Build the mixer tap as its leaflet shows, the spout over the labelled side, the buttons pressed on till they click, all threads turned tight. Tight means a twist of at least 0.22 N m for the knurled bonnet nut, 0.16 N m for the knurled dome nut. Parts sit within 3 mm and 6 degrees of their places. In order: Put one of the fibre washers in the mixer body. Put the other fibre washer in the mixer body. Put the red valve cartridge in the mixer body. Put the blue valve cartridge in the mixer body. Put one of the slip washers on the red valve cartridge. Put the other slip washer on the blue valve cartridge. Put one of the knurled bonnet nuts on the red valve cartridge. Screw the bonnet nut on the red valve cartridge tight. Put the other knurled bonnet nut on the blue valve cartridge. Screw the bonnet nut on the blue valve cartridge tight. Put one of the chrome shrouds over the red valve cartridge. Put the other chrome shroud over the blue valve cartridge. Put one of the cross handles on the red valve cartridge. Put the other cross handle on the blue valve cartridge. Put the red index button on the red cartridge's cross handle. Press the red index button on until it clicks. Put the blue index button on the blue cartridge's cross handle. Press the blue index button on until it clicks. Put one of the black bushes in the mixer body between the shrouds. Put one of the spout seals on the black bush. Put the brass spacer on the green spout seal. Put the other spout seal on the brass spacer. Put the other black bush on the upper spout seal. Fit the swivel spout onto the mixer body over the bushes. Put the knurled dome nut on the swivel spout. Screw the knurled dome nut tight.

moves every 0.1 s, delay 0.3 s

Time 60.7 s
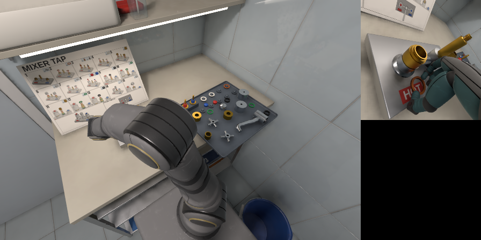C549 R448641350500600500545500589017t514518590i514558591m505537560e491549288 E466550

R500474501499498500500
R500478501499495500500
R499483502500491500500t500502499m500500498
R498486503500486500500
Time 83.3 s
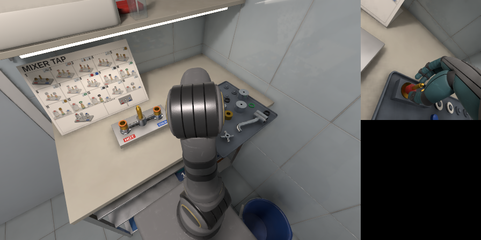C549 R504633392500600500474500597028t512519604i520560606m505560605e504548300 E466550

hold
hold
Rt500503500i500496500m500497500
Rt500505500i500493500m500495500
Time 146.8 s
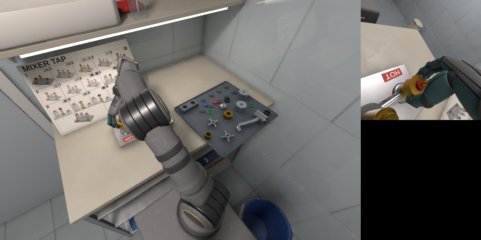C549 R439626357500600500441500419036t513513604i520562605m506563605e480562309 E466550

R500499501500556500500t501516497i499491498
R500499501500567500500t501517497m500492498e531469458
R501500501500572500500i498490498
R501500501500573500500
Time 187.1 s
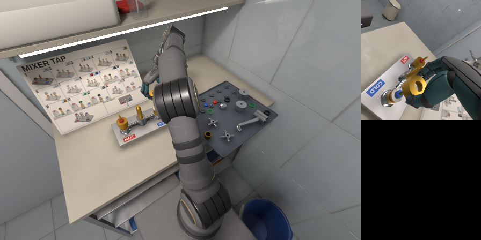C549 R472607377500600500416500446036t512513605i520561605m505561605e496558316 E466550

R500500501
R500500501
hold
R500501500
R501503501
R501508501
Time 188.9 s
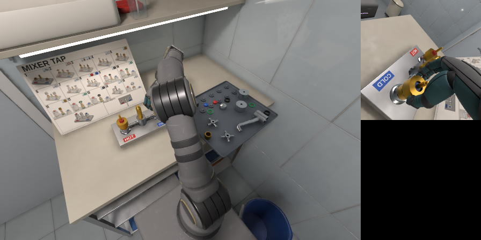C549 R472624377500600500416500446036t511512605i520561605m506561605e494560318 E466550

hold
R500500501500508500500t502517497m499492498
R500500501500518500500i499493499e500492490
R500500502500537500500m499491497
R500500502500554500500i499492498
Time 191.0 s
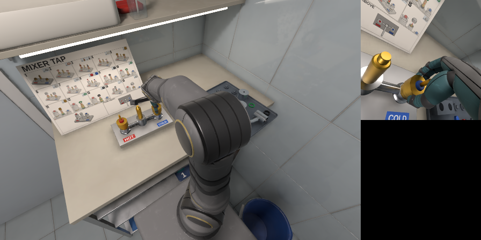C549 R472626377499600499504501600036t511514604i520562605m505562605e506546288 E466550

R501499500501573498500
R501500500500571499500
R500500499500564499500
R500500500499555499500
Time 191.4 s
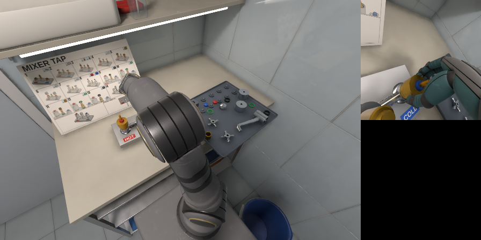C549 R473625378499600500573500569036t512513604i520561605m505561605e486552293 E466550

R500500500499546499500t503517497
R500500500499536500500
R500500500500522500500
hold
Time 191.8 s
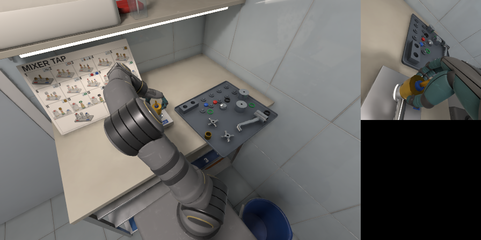C549 R473625377500600501600500504036t511513604i520561605m505561605e474563303 E466550

R500500500500503500500
hold
hold
Rt501511498i499495499m500494498
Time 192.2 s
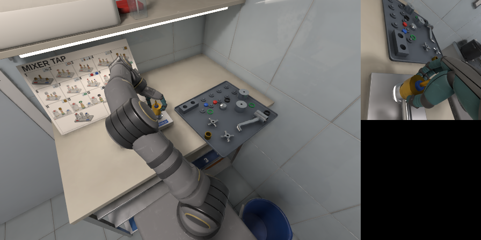C549 R473625377500600501598500479036t512513604i520561605m505561605e473567307 E466550

R500500501t500503500i500499500m500499500
Rt500499500i500501500m500501500
Rt500498500i500501500m500501500
Rt500498500i500502500m500502500
Rt500497500i500502500m500502500
Rt500496500i500506500m500506500
Rt501499500i500505500
hold
Rm500501500
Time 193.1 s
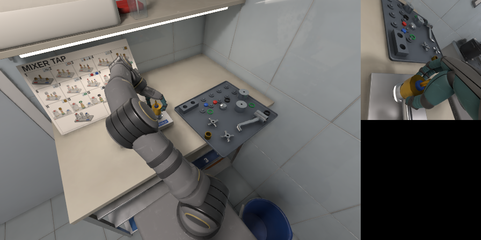C549 R472626377500600500598500479042t512510604i520565605m505565605e473567307 E466550

R501500500500498500500
R501500500500491500500
R501500500500479500500
R500499501500460500500
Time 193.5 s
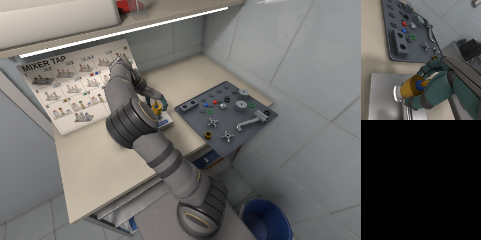C549 R473626377500600500598500479048t513509604i520569605m505569605e473567307 E466550

R500499501500444500500
R500499501500433500500
R500500501500428500500
R499500501500427500500
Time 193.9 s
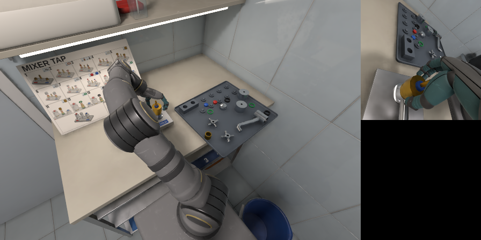C550 R476628376500600500599500516047t513509604i520569605m505569605e480563298 E466550

R498501500500427500500
R498501500500429500500
R498501499500432500500
R499500500500442500500
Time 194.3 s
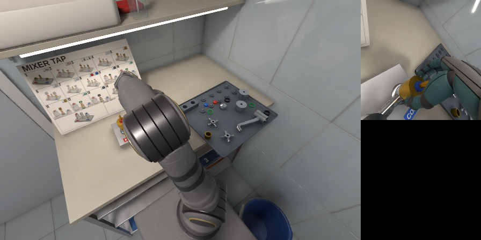C549 R473625378500600500556500583048t513509604i520569605m505569605e494548291 E466550

R499499501501452500500
R500499501501460501500
R501499501501463500500
R501499501500463500500
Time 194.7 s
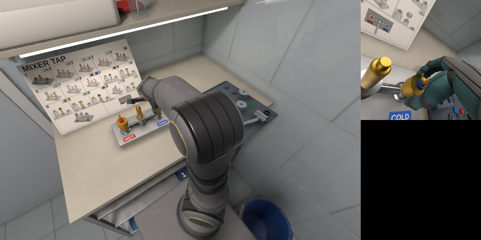C549 R472626377500600499489501599048t513509604i520569605m505569605e508545288 E466550

R500499502500462500500
R499499502500461501500
R498498501501457501500
R498499501501447501500
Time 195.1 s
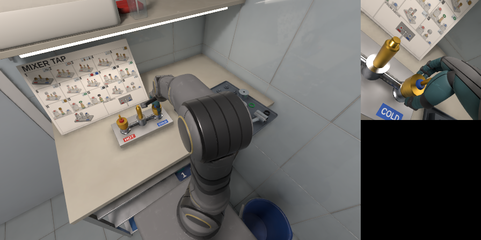C549 R472626377501600499450501587048t513509604i520569605m505569605e509545289 E466550

R498499501501436501500
R499499501501429501500
R499499500500430502500e473527552
R500500499499437501500
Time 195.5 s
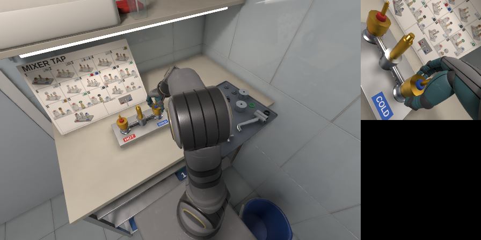C549 R472626378501600499412501547048t513509604i520569605m505569605e502548297 E466550

R500501499499446501500
R501501499499455501500
R501500499499466501500
R501500499500479500500
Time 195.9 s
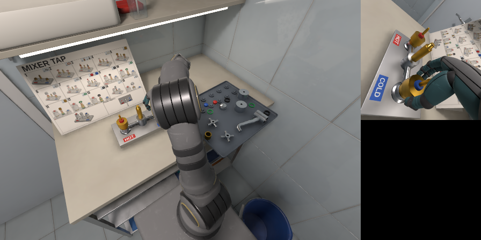C549 R472625378500600500403500475048t513509604i520569605m505569605e495556312 E466550

hold
R500500500500497500500
hold
hold
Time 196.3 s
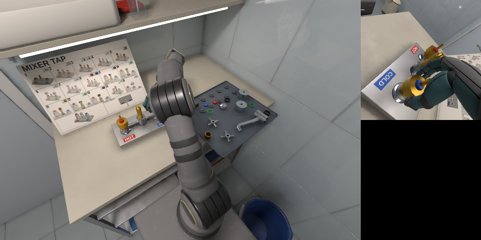C549 R472626377500600500415500447048t513509604i520569605m505569605e494561318 E466550

Rt500502500i500498500m500498500
Rt500505500i500495500m500495500
Rt500505500m500495500
Rt500505500i500495500m500495500
R500499500t500499500i500495500m500495500
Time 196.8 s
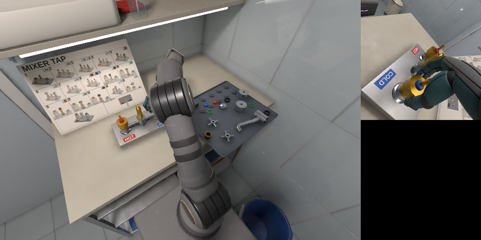C549 R472626377500600500416500446045t513510604i520567605m505567605e494561318 E466550

Ri500495500m500497500
Rt500505499i500498499m500498499
Rt500513498i499497499m500496498
Rt501517497i499496499m500495498
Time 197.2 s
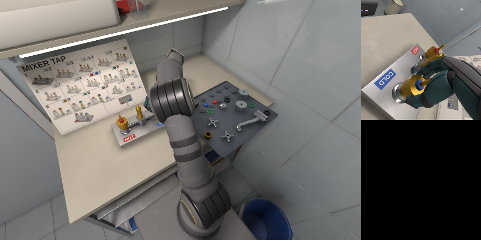C549 R472626377500600500416500446039t513511605i520563605m505563606e494561318 E466550

Rt501515498i499495499m500494498
Rt501515498i499493499m500493498
Rm500492498
Ri499492499
R500499500500506500500
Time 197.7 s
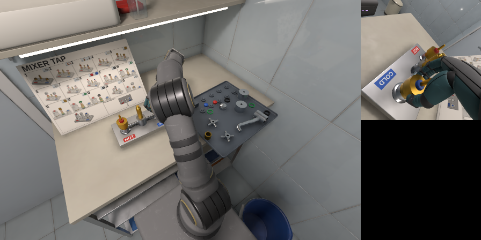C549 R472626377500600500416500446036t513514604i520563605m505563605e494561318 E466550

R500500500500515500500t501516497
R500500501500533500500
R500499501500551500500t501517497
R500499501500564500500e513470453
R500500501500570500500
R500500501500571500500
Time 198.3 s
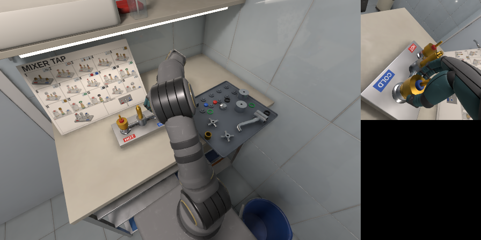C549 R472626377500600500406500466036t513514604i520563605m505562605e495556313 E466550

R501500501500571500500
R501500501500563500500
R501500501501552500500
R500500501501542500500
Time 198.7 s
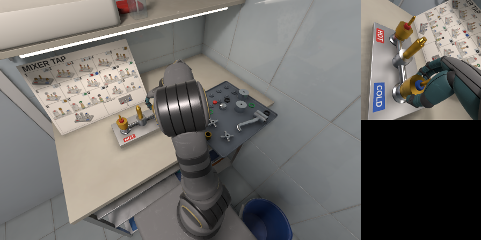C549 R472626378501600499409501542036t512514604i520562605m505562605e502547296 E466550

R500500501501538500500t503516497i499491499m500491498
R500500501501537500500
R500500501501537500500
R500500501501537499500
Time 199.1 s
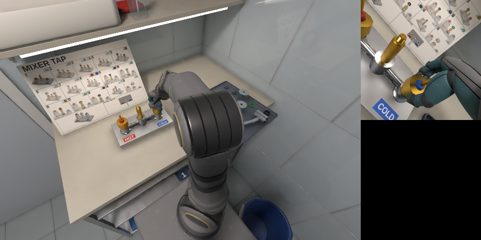C549 R472626378500600499449501586036t512515604i520563605m505563605e509545289 E466550

R500500502501539499500
R500500502500548499500
R501500502500560499500
R501499502500568498500e439516507
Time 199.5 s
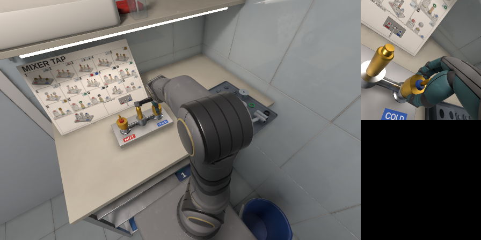C549 R472626377499600499489501599036t512515604i521563606m505563605e508545288 E466550

R501499501501572498500
R501499501501573498500t504517497i498492498m500492498
R500500500500573499500
R500500500499566499500
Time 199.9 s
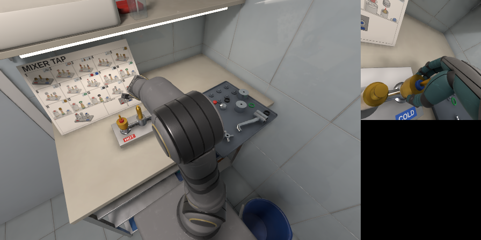C549 R472626378499600499552501585036t512514605i521562606m505562605e491549290 E466550

R500500500499558499500
R500500500499548499500
R500500500499540499500
R500500501499527500500
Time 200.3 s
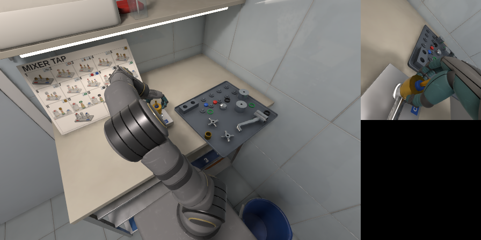C549 R473626378499600501597500523036t513514605i520562605m505562605e475561299 E466550

hold
hold
hold
hold
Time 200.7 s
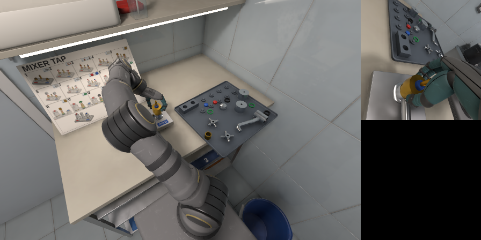C549 R473626377500600501598500481036t513514605i520562605m505562605e471567306 E466550

Rt501510499i499496500m500496499
Rt500501500i500499500m500499500
Rt500499500i500501500m500501500
Rt500498500i500501500m500501500
Rt501498500i500502500m500502500
Rt501497500i500503500m500502500
Rt500496500i500505500m500505500
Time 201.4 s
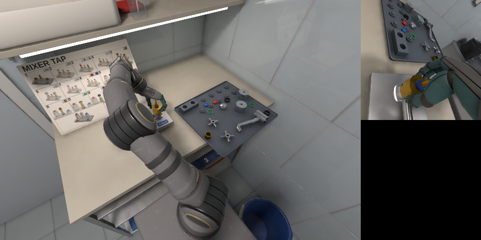C549 R473626378500600500598500478040t513512605i520564605m505564606e471568307 E466550

Rt500498500i500504500
Rm501503500
hold
R501499500500497500500
R501500500500489500500
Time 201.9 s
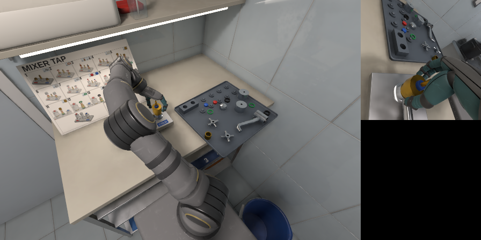C549 R473626378500600500598500478048t513509605i520569606m505569606e471568307 E466550

R501500500500475500500
R501500501500456500500
R500499501500441500500
R500499501500432500500
R499499501500428500500
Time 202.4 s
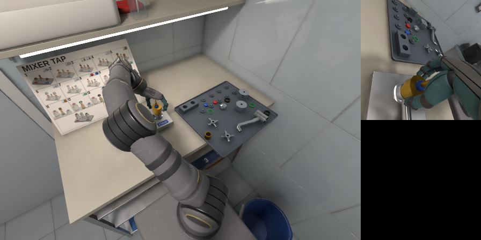C550 R476629376500600500600500495048t513509605i520569605m506569606e476566300 E466550

R499500501500427500500
R499501500500427500500
R499501500500427500500
R498501499501432501500
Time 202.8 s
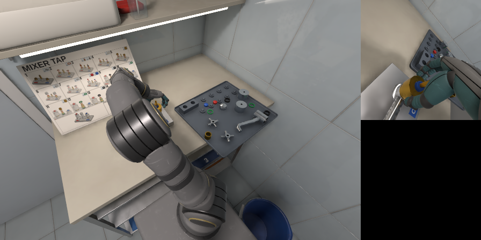C549 R473626378500600500576500565048t513509605i520569605m506569606e488551291 E466550

R499500500501443501500
R499499501501454501500
R500499502501461500500
R500499502501463500500
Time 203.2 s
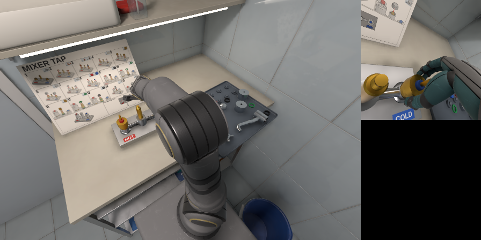C549 R472626378500600499506501600048t513509605i520569605m506569606e507545288 E466550

R501499501501463500500
R500499501501462500500
R499499501501461500500
R498498501501454501500
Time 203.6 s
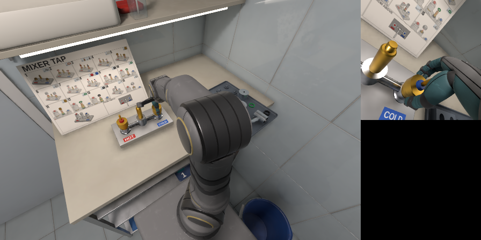C549 R472626378500600499461501592048t513509605i520569605m506569606e509545289 E466550

R498498501500444501500
R498498501500434501500
R499499501500429501500
R500500500500432501500e474528551
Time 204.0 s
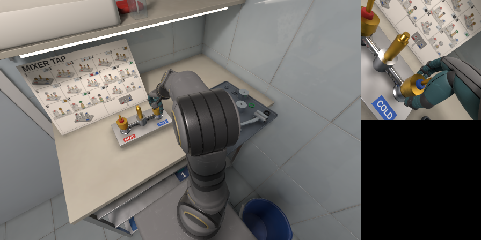C549 R472626377501600499424501565048t513509605i520569605m506569606e504547294 E466550

R500501499500439501500
R500501499499449501500
R501501499499458501500
R501500499499470501500
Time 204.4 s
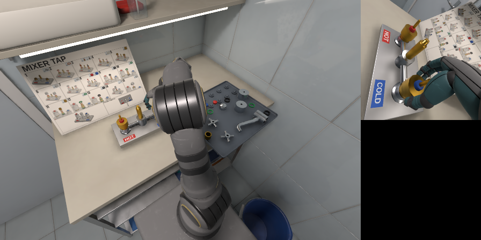C549 R472626378501600500400501493048t513509605i520569605m506569606e495555310 E466550

R501500499500483500500
R500500500500493500500
hold
hold
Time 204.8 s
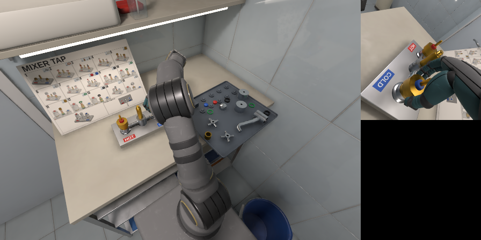C549 R472626377500600500414500449048t513509605i520569605m506569606e493561318 E466550

hold
Rt500503500i500497500m500496500
Rt500505500i500495500m500494500
R500499500
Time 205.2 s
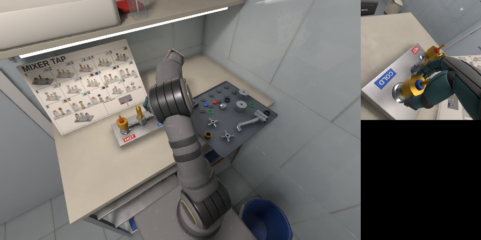C549 R472626377500600500416500446048t513509605i520569605m506569606e493561318 E466550

Rt499504500i500495500m500494500
Rt500499500i500495500m500494500
Ri500495500m500499500
Rt500505500i500498500m500498499
Rt500513498i499497499m500496498
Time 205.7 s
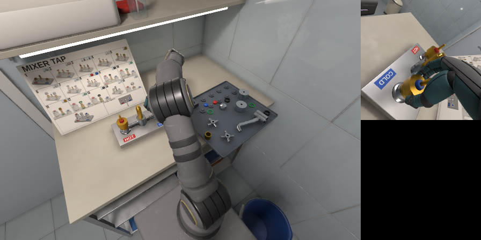C549 R472626377500600500415500447039t513512605i520564606m506563606e493561318 E466550

Rt501517497i499495498m500493497
Rt501513498i499495499m500494498
Rt501513498i499493499m500492498
hold
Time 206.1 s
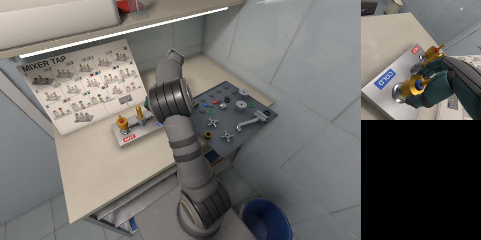C549 R472626377500600500415500447036t513513605i520563605m506562605e493561318 E466550

Rt501514498
hold
R500500500500501500500i500493499
R500500500500508500500t501515497
R500500500500519500500i499492499m499492498
R500499500500538500500t502516497
R500499501500555500500
R500499501500567500500e515470451
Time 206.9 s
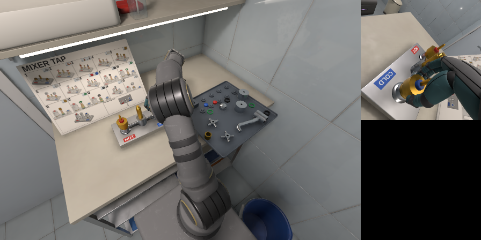C549 R472626377500600500413500450036t512513605i521562605m506562605e493560317 E466550

R501500501500572500500t502517497
R501500500500573500500t502519496i499492498m500492497
R501500500500570500500
R501500500500560500500m500492498
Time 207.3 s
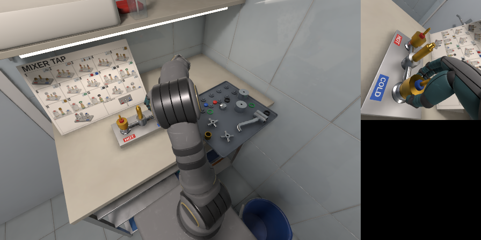C549 R472626378500600500400500509036t513513605i520562606m505561605e498551303 E466550

R500500501501549500500t502517497i499491498m500491498
R500500501501540500500
R499500501501537500500
R499499501501536500500
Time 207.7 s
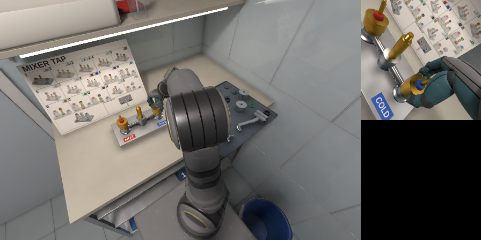C549 R472626378500600499434501575036t512514604i520563605m505562605e507546290 E466550

R499499501501536500500
R500499501501537499500
R500499502500541499500
R500499502500551499500t504517497m500490497
